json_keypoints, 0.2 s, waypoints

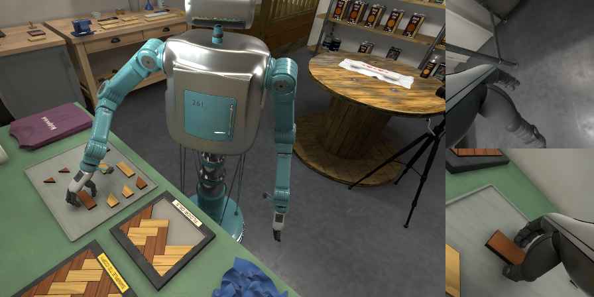R 392 -441 820, 0 0 -100, 87 -50 0, 48, tips 15 16 124, 24 78 126, 6 78 125. L 152 391 575, -34 24 -91, -94 -1 34, 96, tips 15 12 123, 21 -106 124, 4 -106 125. Base. Camera 886 191 1680, -74 -12 -66, -22 97 7
{"right": {"points": [391.8, -440.9, 940.0, 362.7, -424.2, 819.9, 421.5, -457.9, 820.1], "thumb": [15.3, 15.7, 124.5], "index": [24.0, 78.4, 125.7], "middle": [6.3, 78.4, 125.2]}, "left": {"points": [192.3, 362.2, 684.8, 97.5, 390.6, 595.5, 206.4, 391.3, 555.5], "thumb": [15.2, 12.0, 123.1], "index": [21.2, -105.7, 124.2], "middle": [4.1, -106.2, 125.3]}, "base": [0.0, 0.0, 0.000]}

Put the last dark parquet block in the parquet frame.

{"right": {"points": [391.7, -440.8, 940.1, 366.9, -426.6, 820.0, 417.2, -455.5, 820.2], "thumb": [15.3, 21.7, 124.5], "index": [24.0, 72.4, 125.7], "middle": [6.3, 73.4, 125.2]}}
